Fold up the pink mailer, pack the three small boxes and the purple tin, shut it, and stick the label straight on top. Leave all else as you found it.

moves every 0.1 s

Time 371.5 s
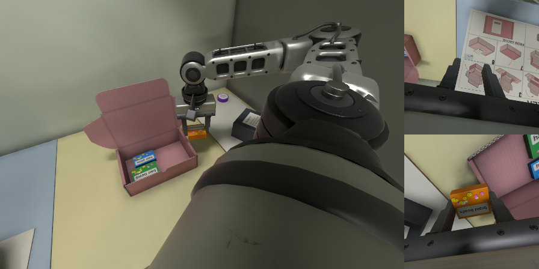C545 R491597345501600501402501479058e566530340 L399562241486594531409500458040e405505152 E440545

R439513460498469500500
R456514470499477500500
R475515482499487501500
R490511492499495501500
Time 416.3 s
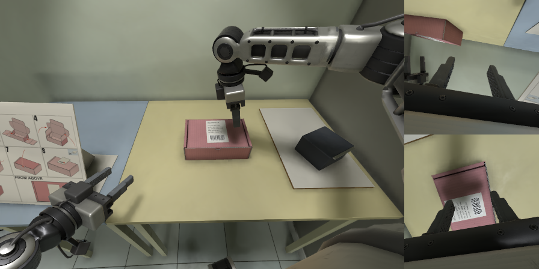C545 R526583350520598503500503400066e579523318 L446595307533534588407500536060e373541227 E481546

hold
hold
hold
hold
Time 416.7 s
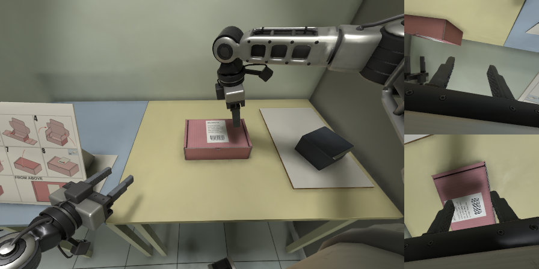C545 R526583350521598503500503400066e579523318 L446595307533534588407500536060e373541227 E481546

done
